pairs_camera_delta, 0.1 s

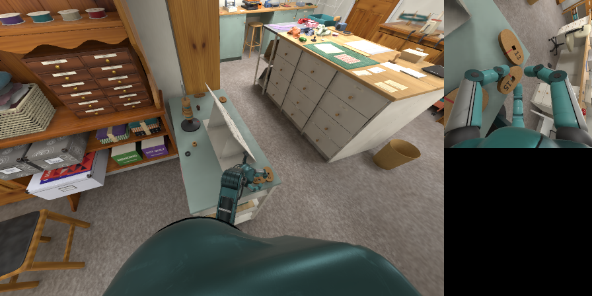R 180 144 693, 77 27 57, 44 42 -79, 33, tips 0 -26 152, 19 11 151, -23 14 153. Base. Head -24 52. Camera 1462, 0 -61 -79

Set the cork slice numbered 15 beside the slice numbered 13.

position x=+0 y=+9 z=+12 rotation rx=+0.1 ry=-0.1 rz=-0.1 grip=-16 thumb thumb_x=+0 thumb_y=+3 thumb_z=-1 index index_x=+0 index_y=+0 index_z=+0 middle middle_x=+5 middle_y=-3 middle_z=-1 | base forward=+0 left=+0 turn_left=+0.0
